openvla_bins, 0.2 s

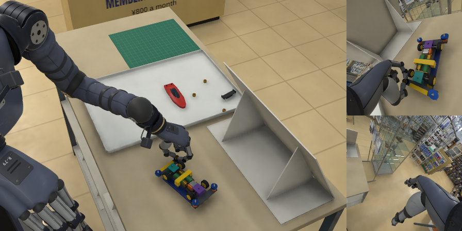R -191 149 622, 0 71 70, 91 30 -30, 96, tips 15 -12 123, 21 106 124, 4 106 125, -13 107 122, -28 104 102. L 11 132 1262, 0 71 70, -100 2 -3, 0, tips 12 -36 106, 26 -55 108, 7 -45 70, -10 -41 62, -21 -40 56. Base. Camera 1010, 0 -71 -70

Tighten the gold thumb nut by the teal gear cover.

128 128 128 128 128 128 255 128 128 128 128 128 128 128 128 128 128 128 128 128 128 128 128 128 128 128 128 128 4 127 129 128 129 126 128 128 128 128 128 128 128 128 128 128 128 128 128
